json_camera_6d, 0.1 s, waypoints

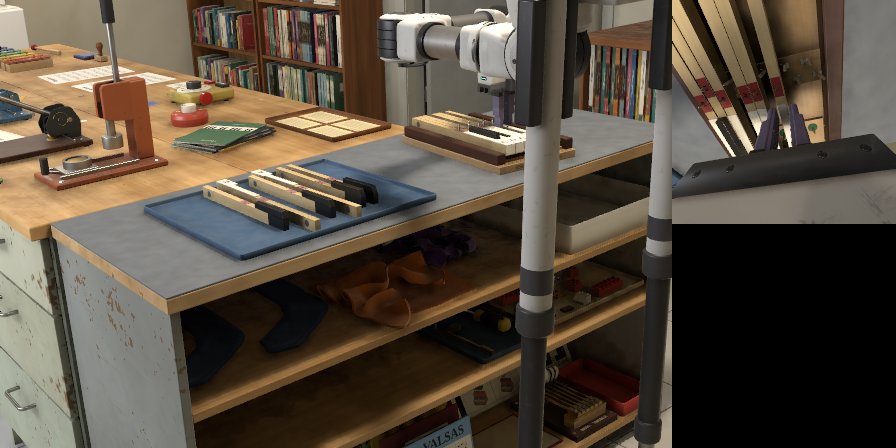R 377 -230 2066, 6 94 34, 85 -23 47, 16. Camera 573, -5 -94 -34
{"arm": {"position": [0.377, -0.230, 2.066], "rotation": [-0.516, -0.263, 0.815, 0.855, -0.227, 0.467], "gripper": 0.016}}

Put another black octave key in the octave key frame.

{"arm": {"position": [0.372, -0.241, 2.059], "rotation": [-0.518, -0.266, 0.813, 0.853, -0.229, 0.469], "gripper": 0.024}}
